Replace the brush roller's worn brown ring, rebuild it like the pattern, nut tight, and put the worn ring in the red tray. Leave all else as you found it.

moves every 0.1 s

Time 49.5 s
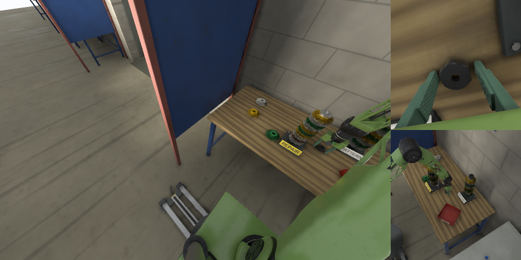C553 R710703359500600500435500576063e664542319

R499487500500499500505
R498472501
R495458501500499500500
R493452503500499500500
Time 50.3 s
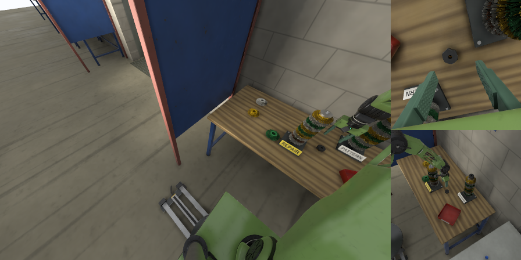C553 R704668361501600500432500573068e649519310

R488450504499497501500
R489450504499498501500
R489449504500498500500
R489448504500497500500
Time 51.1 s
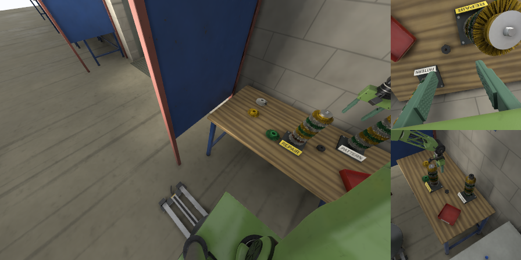C553 R694623365500600500426500568068e627497297

R479460508500497501500
R470473511500497500500
R463497514500497500500
R462520513500497500500
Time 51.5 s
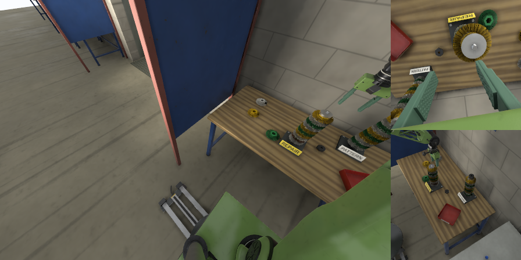C553 R681616370500600500423500564068e617491295

R468534512500497500500
R475535509
R486531505
R494525502
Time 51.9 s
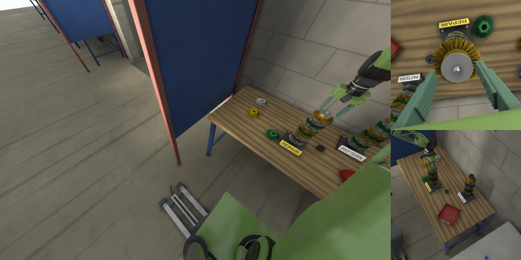C553 R672630373500600500422500563068e615494302

R497514500
hold
hold
hold
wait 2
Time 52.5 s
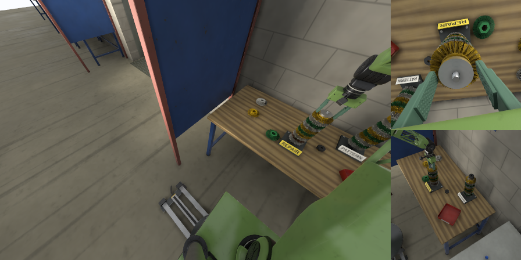C553 R671632373500600500422500563068e616495303

R501499501500499501481
hold
hold
hold
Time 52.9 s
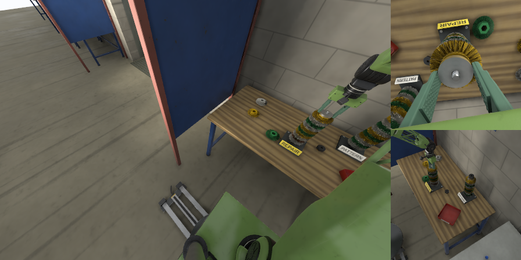C553 R671632373499600500422499562055e616495303

hold
hold
R500498500500500500493
R500487500500500500504
R502475500
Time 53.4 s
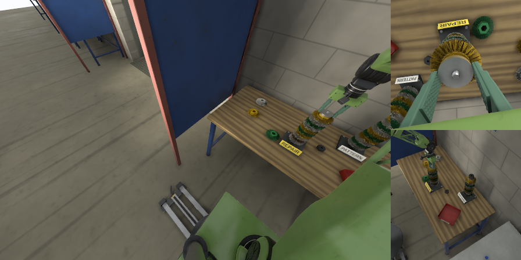C553 R671630373499600500422499562055e615494302

R513468501500501499500
R526470503
R539482506500501500500
R547496507500502500500
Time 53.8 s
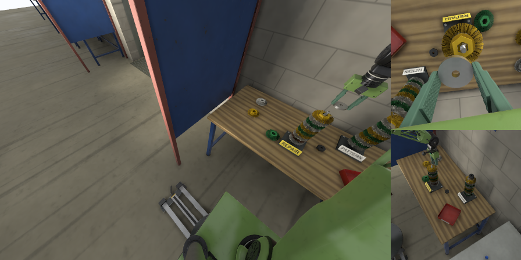C553 R682618375500600500422500563055e618494300

R549510507500502500500
R544520506500502500500
R534533505500502500500
R524545504500502499500
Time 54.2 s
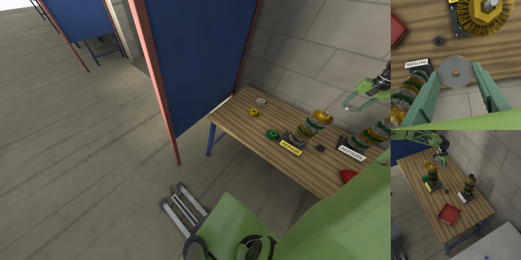C553 R700627377499600500424499566055e632504306

R515550502500502499500
R511551501
R509552501500502500500
R507551501
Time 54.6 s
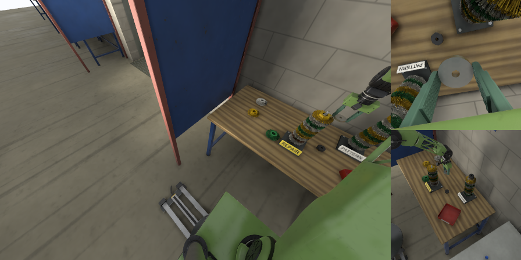C553 R706649378499600499426500568055e641515313

R506551501500502500500
R506551501500502500500
R507552501501502500500
R507552500501502499500
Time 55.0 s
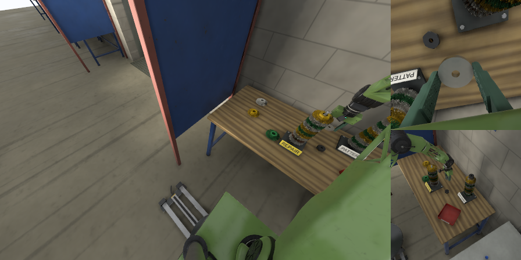C553 R709671378499600500428500570055e650528320

R506551500500502499500
R506550501
R505547501500501500500
R503543501
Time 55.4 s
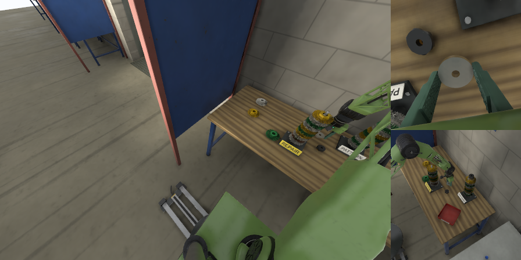C553 R711693378500600500430500571055e658542326

R501535501
R501526500
R500514499
R500504500500501500513
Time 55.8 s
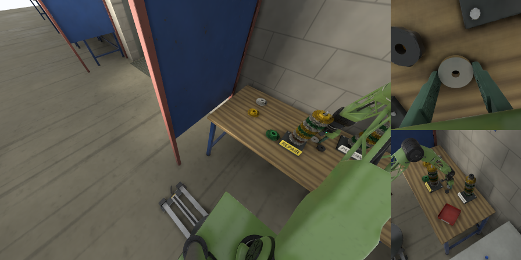C553 R712705378500600500430500571055e661550329

hold
hold
hold
hold
hold
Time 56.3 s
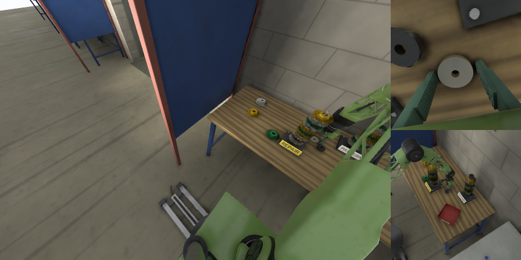C553 R712705379500600500431500572068e661550330

R500486500502500499536
R501470501503500497500
R502454502506500494500
R503449504509501492500
